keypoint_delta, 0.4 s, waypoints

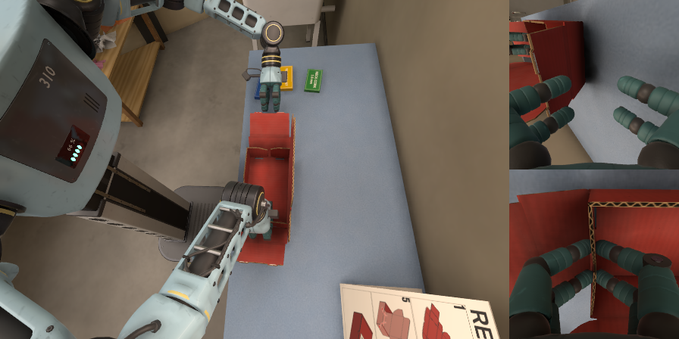R -52 637 115, 9 100 -1, 7 0 100, 0, tips 18 -7 127, 19 8 125, -19 7 125, -19 -7 124. L -21 615 460, -7 59 -80, 6 80 59, 41, tips 19 29 113, 19 -28 113, -19 -28 113, -19 28 113. Base. Camera 682, -11 91 39, 99 12 0

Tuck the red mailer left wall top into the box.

R501501500499500500499500500t500504498i500495497m500488493r500512493 L499518501501497496501495498t500500499i500500500m500501500r500500500 B500500500
